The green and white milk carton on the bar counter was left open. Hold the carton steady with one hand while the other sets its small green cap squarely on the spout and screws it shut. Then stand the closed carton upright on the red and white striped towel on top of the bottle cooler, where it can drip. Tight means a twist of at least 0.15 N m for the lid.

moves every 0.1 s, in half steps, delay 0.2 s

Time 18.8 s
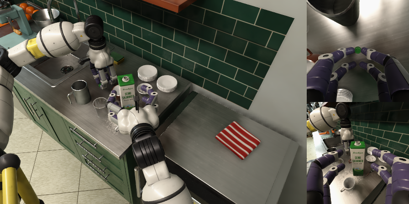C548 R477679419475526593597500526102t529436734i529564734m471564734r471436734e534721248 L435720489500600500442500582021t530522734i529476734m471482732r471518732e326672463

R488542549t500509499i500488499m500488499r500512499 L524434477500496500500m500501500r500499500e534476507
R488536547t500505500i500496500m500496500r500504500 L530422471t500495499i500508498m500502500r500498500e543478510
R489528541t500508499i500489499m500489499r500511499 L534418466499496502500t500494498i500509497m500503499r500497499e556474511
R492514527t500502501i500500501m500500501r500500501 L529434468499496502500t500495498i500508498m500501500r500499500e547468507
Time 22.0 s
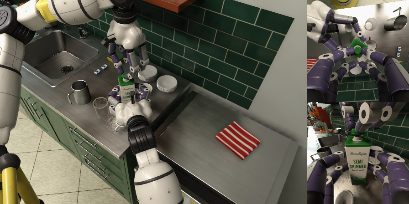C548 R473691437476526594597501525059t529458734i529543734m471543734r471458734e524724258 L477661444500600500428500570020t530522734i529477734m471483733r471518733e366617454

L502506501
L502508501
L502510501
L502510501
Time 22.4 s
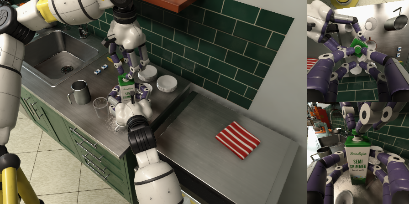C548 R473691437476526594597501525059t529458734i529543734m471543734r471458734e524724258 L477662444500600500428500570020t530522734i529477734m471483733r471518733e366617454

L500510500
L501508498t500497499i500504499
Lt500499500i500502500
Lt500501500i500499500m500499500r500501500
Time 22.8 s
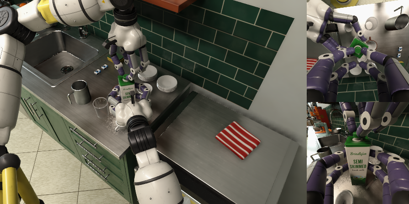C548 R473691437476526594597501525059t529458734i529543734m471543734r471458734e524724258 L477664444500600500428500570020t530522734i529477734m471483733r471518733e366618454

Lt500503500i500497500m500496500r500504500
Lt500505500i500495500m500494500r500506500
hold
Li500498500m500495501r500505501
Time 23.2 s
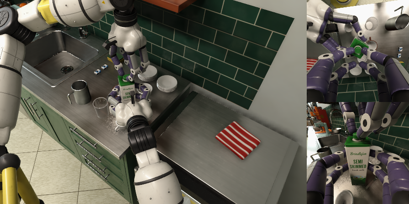C548 R473691437476526594597501525059t529458734i529543734m471543734r471458734e524724258 L477664444500600500429500570026t530526735i529474735m471480733r471521733e366618454

Lm500496501r500504501
Lm500496501r500504501
L500502500m500497501r500503501
L502504501m500497501
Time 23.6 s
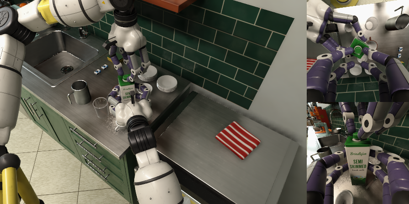C548 R473691437476526594597501525059t529458734i529543734m471543734r471458734e524724258 L477664444500600500428500570031t530528735i529472735m471475734r471526734e366618454

L504506501
L504506501
Lr500501500
hold
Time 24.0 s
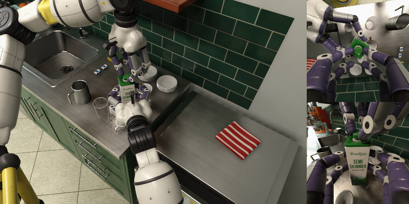C548 R473691437476526594597500525059t529458734i529543734m471543734r471458734e524724258 L478665444500600500428500570031t530528735i529472735m471472734r471527734e366618454

hold
Lt500494500i500506500m500505500r500495500
Lr500495500
Lt500494500m500505500
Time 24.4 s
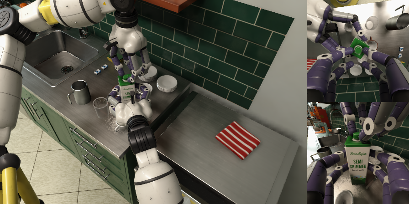C548 R473691437476526594597500525059t529458734i529543734m471543734r471458734e524724258 L478665444500600500428500570031t530528735i529472735m471472734r471528734e366618455

L500500500t500501499i500501499m500505500r500495500
Li500501499m500505500
Lt500493498i500509497m500506498r500494498
Lt500481494i500523492m500519492r500481492
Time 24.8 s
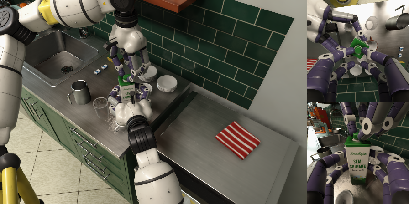C548 R473691437476526594597501525059t529458734i529543734m471543734r471458734e524724258 L478665444500600500429500570025t530526735i529475735m471478735r471522734e366618455

Lt500471489i500536484m500531484r500469484
L501500498500506500500t500470487i500540481m500531484r500470484
L504500495500518500500t500473488i500538482m500522488r500478488
L507500492500534500500t500476490i500535485m500519491r500481491
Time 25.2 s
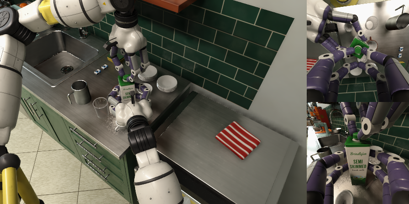C548 R473691437476526594597501525059t530458734i529543734m471543734r471458734e524724258 L478665445500600500429500570020t530522735i529476734m471490730r471510729e366619455

L509500488500548500500t500478490i500533486m500517492r500483492e509500499
L508502486500564500500t500478491i500531487m500516493r500484493e511502500
Rt500528491i500459485 L508500479500580500500t500479491i500530487m500515493r500485493e512506502
L504500478500588500500m500514493r500486493e511510504
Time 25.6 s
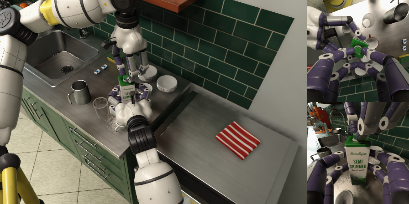C548 R473691437476525594597501525059t530458734i529543734m471543734r471458734e524724258 L479665443500600500452500587020t530522735i529477734m471490730r471510729e368619455

R500500500 L502500477500590500500t500480492i500529488r500486494e509512505
L497500475500590500500i500528488m500513494r500487494e506514507
L494500476500590500500e504512506
L491500479499590502500e502514507
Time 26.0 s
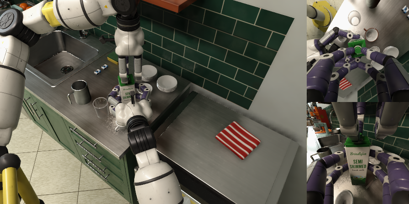C548 R473691437476525594597500525059t530458734i529543734m471543734r471458734e524724258 L480666438500600501514499599020t530522735i529476734m471490730r471510730e370622456

L486500480499590502500e500514506
L483500483497590501500t499481492i500527489m500512494r500488494e495516507
L480500486497590501500e485502501
L479500492499590502500r500488495e481496499
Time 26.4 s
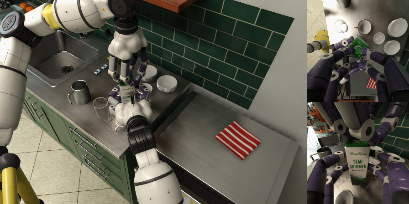C548 R473691437476525594597500525059t530458734i529543734m471543734r471458734e524724258 L477666434500600501573499568020t530523735i529477734m471490730r471510730e369625457

L477500493500590500500e483506504
L478500496500588500500e488520510
L476500501499590502500e490522509
L477500504499590502500e490522509
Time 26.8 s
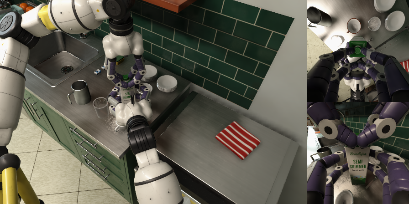C548 R473691437476526594597500525059t530458734i529543734m471543734r471458734e524724258 L472666432501600500600499499020t529523735i529477734m471490730r471511730e366626458

L479500509499588502500e490520509
L480500514499588502500e491518507
L482500514499590502500e491520507
L485500518500588500500e495518507
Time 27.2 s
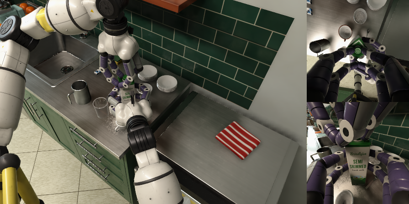C548 R473691437476526594597500525059t530458734i529543734m471543734r471458734e524724258 L468666433500600500582500443020t529523735i529477734m471490730r471511730e363631460

L490500522502590501500e498516506
R500500500500500500500 L492500521502588501500e500514504
L496500522502588501500e501508503
L500500523502588501500e497502501
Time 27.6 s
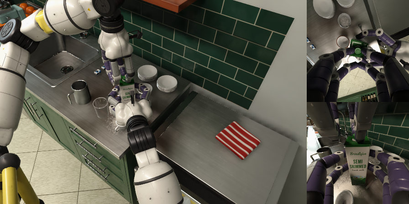C548 R473691437476526594597500525059t530458734i529543734m471543734r471458734e524724258 L465666438501600500521500402020t529523735i529476734m471490730r471511730e362635462

L504500523502590501500e503496499
R501500498 L508500523502592501500e504498500
L512500520502590501500e509498499
L513500518502582501500e504488495
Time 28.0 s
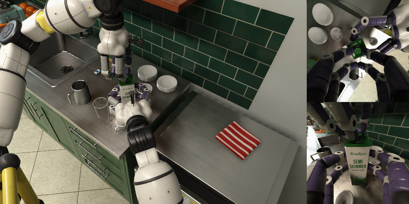C548 R473691437476526594597500525059t530458734i529543734m471543734r471458734e524724258 L466666442500600499463500407020t529523735i529477734m471490730r471511730e362635462

L514500514503572499500e495470490
L512500509503554499500e492468488
L509500505503542499500e496482494
L506500502501526498500
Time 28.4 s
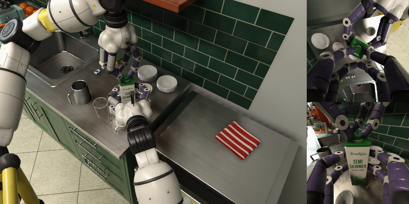C548 R473691437477526594597500524059t530458734i529543734m471543734r471458734e524724258 L468666445500600499418499443020t530523735i529477734m471490730r471511730e363631460

L504500501
hold
hold
Lt499490496i500514495m500506497r500494497
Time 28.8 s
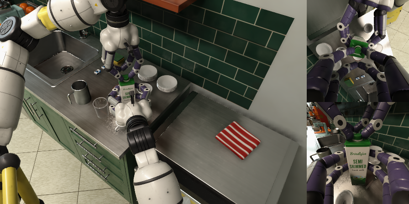C548 R473691437477526594597500524059t530458734i529543734m471543734r471458734e524724258 L469666446500600499410500456020t531523735i529477734m471490730r471511730e363631460

Lt500501500i500501500m500501500r500499500
Lt500502500i500498500m500498500r500502500
Lt500503500i500496500m500496500r500504500
Lt499504499i500494499m500490501r500509501
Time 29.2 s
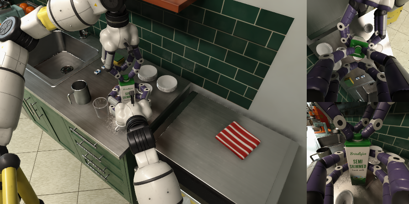C548 R473691437477526594597500524059t530458734i529543734m471543734r471458734e524724258 L469666446500600500410500456023t531525735i529476735m471489730r471511730e363631460

Lt499504499i500495500m500488503r500512503
Li500499500m500489503r500511503
Lt499500500m500492503r500508503
L500496500t500501500i500499500m500493502r500507502
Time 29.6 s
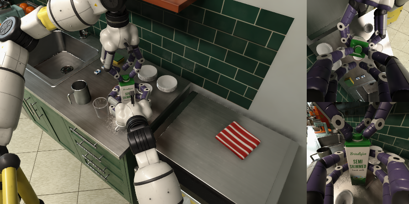C548 R473691437476526594597500524059t530458734i529543734m471543734r471458734e524724258 L469666446500600500410500456033t530529734i529471734m471479732r471521732e363631460

L500492500m500494501
L500482500e500484494
L497470501502500501500r500502500e496470488
R500498500 L492462503504498500500e491466486
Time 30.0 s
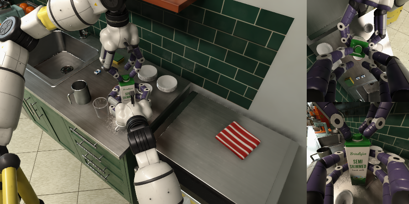C548 R473691437476526594597500524059t530458734i529543734m471543734r471458734e524724258 L469665446500600500410500456035t530530734i529470734m471470734r471529734e363629460

R500494500 L484460507508494497500e479474488
R503484499 L473464513512490492500e459480491
R505470498 L462470520515484489500e443488493
R510454495 L453480523518482486500e432508500
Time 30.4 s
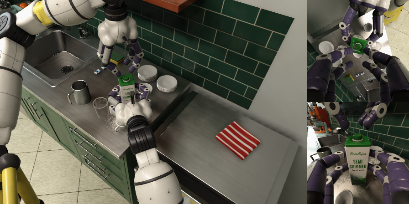C548 R473691437476526594597500525059t529458734i529543734m471543734r471458734e525723258 L467658447502600503412503453035t530531734i529470734m471469734r471530734e358623457

R517446494 L444490528519480484500
R526434495 L439494530520478482500
R531420492e515452506 L438494532521476480500
R537418488500502500500 L442494529521476480500
